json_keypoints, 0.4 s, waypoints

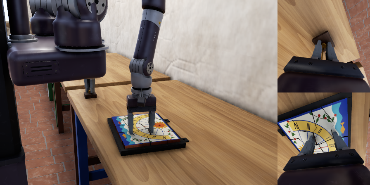R 286 -92 41, 0 0 -100, -95 32 0, 62. L 292 469 37, 0 0 -100, -64 77 0, 19. Base. Camera -136 -828 431, 47 84 -29, 87 -49 1
{"right": {"points": [285.6, -92.0, 160.6, 324.7, -105.6, 40.8, 247.2, -79.1, 40.4]}, "left": {"points": [292.3, 469.2, 156.8, 279.8, 483.7, 36.7, 304.8, 453.8, 36.9]}, "base": [0.0, 0.0, 0.000]}

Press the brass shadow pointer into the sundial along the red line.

{"right": {"points": [285.5, -92.3, 169.9, 324.7, -105.8, 50.1, 247.3, -79.4, 49.7]}, "left": {"points": [292.6, 468.2, 169.4, 286.2, 475.6, 49.4, 299.2, 460.1, 49.5]}, "base": [0.1, 0.0, 0.000]}
